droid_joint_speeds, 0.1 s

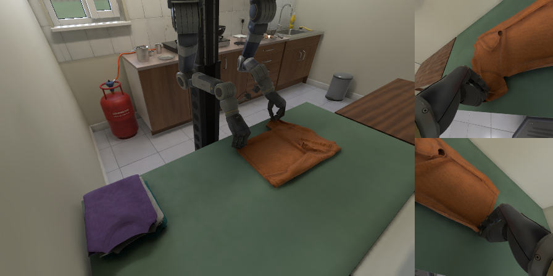R joints 26 -20 -30 110 -15 -56 9, 382 -155 827, -1 0 -100, 100 -9 -1, 0, tips 15 38 126, 22 50 125, 4 52 126, -13 47 122, -28 49 110. L joints -12 -19 -21 112 -37 -74 58, 334 116 836, 0 0 -100, -92 -39 0, 0, tips 14 -44 122, 20 -54 125, 4 -53 124, -13 -49 122, -27 -51 109. Torso joints 658. Base. Camera 829 -627 1354, -66 44 -61, 57 82 -2

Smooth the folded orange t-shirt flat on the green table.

[0.01, 0.13, -0.06, 0.06, 0.03, -0.26, 0.02, 1.00, 0.000, 0.000, 0.000, 0.000, 0.000, 0.000, 0.000, 0.000, 0.000, 0.000, 0.000, 0.000, 0.000, 0.000, 0.000, 0.04, 0.12, 0.08, 0.17, 0.29, -0.15, -0.40, 1.00, 0.000, 0.000, 0.000, 0.000, 0.000, 0.000, 0.000, 0.000, 0.000, 0.000, 0.000, 0.000, 0.000, 0.000, 0.000, 0.000, 0.000, 0.000, 0.00]
